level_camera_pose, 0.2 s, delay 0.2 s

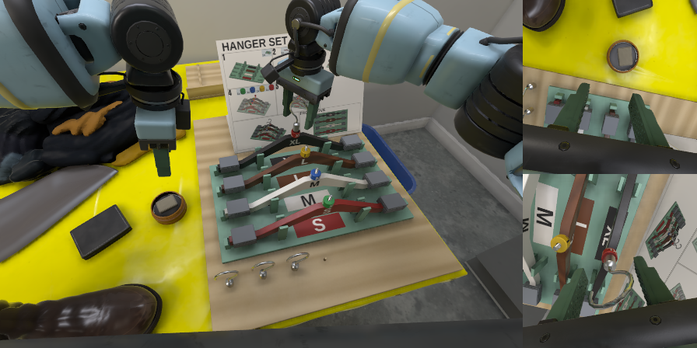R 87 355 449, 0 100 0, -69 0 72, 57. L -173 309 277, -22 98 -5, -23 0 97, 48. Base. Head -2 52. Camera 534, 0 79 61, 100 0 0
R522589362500600500431500572057 L457577319478598495477500597048 B500500500 E500500

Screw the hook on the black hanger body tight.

R522589362500600499401500489017
